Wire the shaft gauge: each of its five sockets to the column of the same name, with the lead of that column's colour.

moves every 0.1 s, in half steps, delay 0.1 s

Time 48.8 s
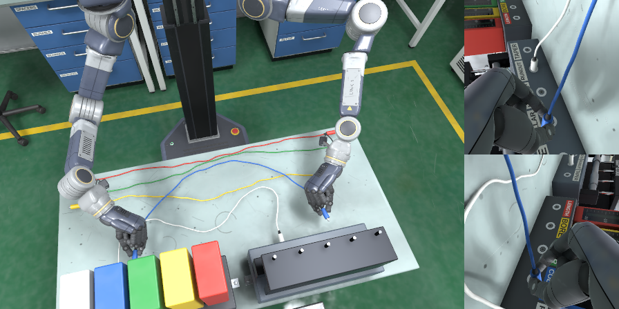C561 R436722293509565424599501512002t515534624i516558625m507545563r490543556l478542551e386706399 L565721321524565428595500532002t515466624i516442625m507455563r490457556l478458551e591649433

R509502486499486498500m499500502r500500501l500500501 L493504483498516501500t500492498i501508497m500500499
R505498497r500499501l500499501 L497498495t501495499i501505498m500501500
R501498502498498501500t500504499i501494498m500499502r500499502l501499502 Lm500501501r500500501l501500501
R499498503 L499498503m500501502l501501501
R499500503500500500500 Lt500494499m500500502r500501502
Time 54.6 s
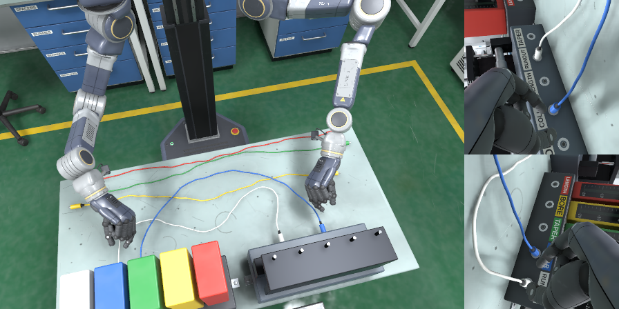C561 R423718301485564425598500481012t515528624i515566626m506543570r490541564l478539558e386712410 L568718327541564435584500554012t515472625i515434626m507456570r490459562l478460557e592642436

R437504553500550500500m500500502r500499501l501500501 L516504553500454500500m499500502r500500502l500500502e495476496
R436504554501552502500m500500502 L516502553500454500500m499500502r500500502
R436504554501552502500m500500502 L515502551500454500500m500500502l501500501
R435504552500552500500 L518504552502454499500r500501501
R435504552500550500500m500501502 L518502552501454497500r500501501l501501501
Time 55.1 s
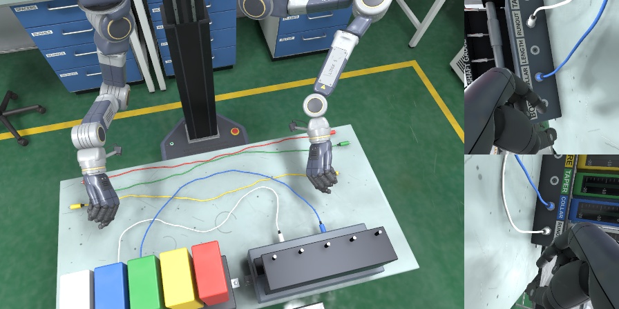C561 R405719316452564440578500438012t515528624i515566626m506543573r490540566l479539560e401721428 L574719342564565459554501584012t515472625i515434626m506457573r490459565l478460559e592637437

R436506551503550501500m500501501 L515502551501454497500e494512480
R436508549503550501500 L513506547500454500500e495514478
R442512544501550502500 L514510540500456500500
R461524529501544502500 L508522525499462498500
R481534512501536502500 L504532512501468497500
